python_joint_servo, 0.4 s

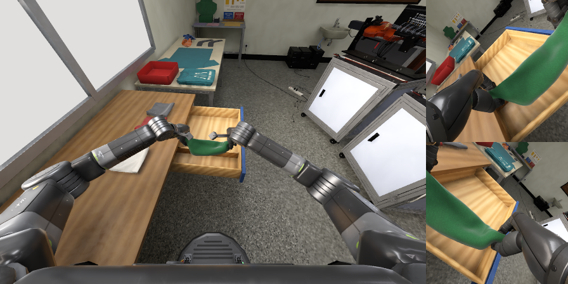R joints 48 25 -59 99 20 -81 56, 525 -85 905, 4 0 -100, 100 3 4, 1, tips 11 32 125, 18 47 124, 5 50 127, -13 48 122, -28 60 109. L joints 55 38 -65 95 40 -60 37, 548 137 902, 5 -1 -100, -94 32 -5, 1, tips 17 -35 126, 24 -50 126, 5 -51 127, -13 -47 122, -27 -49 109. Torso joints 357. Base. Head 0 49. Camera 74 1 1446, 65 0 -76, 0 -100 0
right.servo_j([0.831, 0.441, -1.027, 1.726, 0.351, -1.407, 0.974])
right.gripper.move(0.001)
right.move_thumb(0.011, 0.032, 0.125)
right.move_index(0.018, 0.047, 0.124)
right.move_middle(0.005, 0.050, 0.127)
right.move_ring(-0.013, 0.048, 0.122)
right.move_little(-0.028, 0.060, 0.109)
left.servo_j([0.952, 0.658, -1.142, 1.655, 0.691, -1.039, 0.648])
left.gripper.move(0.001)
left.move_thumb(0.017, -0.035, 0.126)
left.move_index(0.024, -0.050, 0.126)
left.move_middle(0.005, -0.051, 0.127)
left.move_ring(-0.013, -0.047, 0.122)
left.move_little(-0.027, -0.049, 0.109)
torso.move(0.357)
base.move(0.000, 0.000, 0.000)
head.move(-0.001, 0.849)

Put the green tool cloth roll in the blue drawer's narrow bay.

right.servo_j([0.787, 0.424, -1.047, 1.697, 0.292, -1.363, 1.005])
right.gripper.move(0.000)
right.move_thumb(0.017, 0.060, 0.115)
right.move_index(0.020, 0.035, 0.119)
right.move_middle(0.004, 0.041, 0.121)
right.move_ring(-0.013, 0.047, 0.122)
right.move_little(-0.028, 0.060, 0.108)
left.servo_j([0.912, 0.658, -1.148, 1.614, 0.681, -0.970, 0.622])
left.gripper.move(0.000)
left.move_thumb(0.018, -0.063, 0.114)
left.move_index(0.020, -0.037, 0.120)
left.move_middle(0.005, -0.043, 0.122)
left.move_ring(-0.012, -0.047, 0.122)
left.move_little(-0.028, -0.049, 0.109)
